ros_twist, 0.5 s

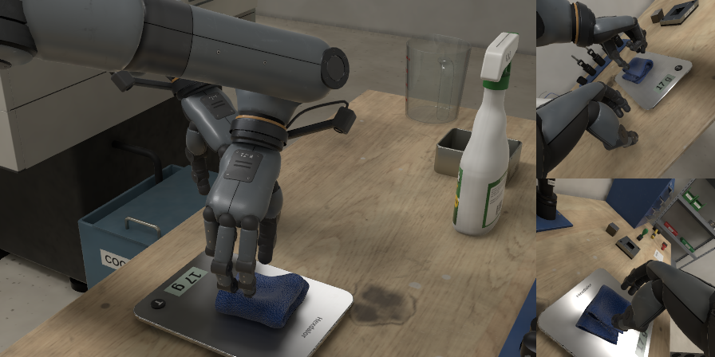R 461 -395 78, 0 -2 -100, -60 -80 2, 49, tips 17 11 123, 26 77 125, 6 77 124, -13 40 67. L 456 -205 77, -2 3 -100, -53 85 4, 39, tips 17 -19 124, 26 -75 125, 6 -75 125, -15 -75 121. Camera 323 -1056 536, 21 87 -45, 97 -24 -1

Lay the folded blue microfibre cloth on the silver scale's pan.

right_twist: {linear: {x: 0.016, y: 0.029, z: 0.024}, angular: {x: 0.04, y: -0.03, z: 0.04}}
right_gripper: {position: 0.044}
right_thumb: {thumb_x: 0.000, thumb_y: 0.002, thumb_z: 0.000}
right_index: {index_x: 0.000, index_y: 0.000, index_z: 0.000}
right_middle: {middle_x: 0.000, middle_y: 0.000, middle_z: 0.000}
right_ring: {ring_x: 0.000, ring_y: 0.000, ring_z: 0.000}
left_twist: {linear: {x: 0.000, y: 0.000, z: 0.000}, angular: {x: 0.00, y: 0.00, z: 0.00}}
left_gripper: {position: 0.040}
left_thumb: {thumb_x: 0.000, thumb_y: 0.000, thumb_z: 0.000}
left_index: {index_x: 0.000, index_y: 0.000, index_z: 0.000}
left_middle: {middle_x: 0.000, middle_y: 0.000, middle_z: 0.000}
left_ring: {ring_x: 0.000, ring_y: 0.000, ring_z: 0.000}
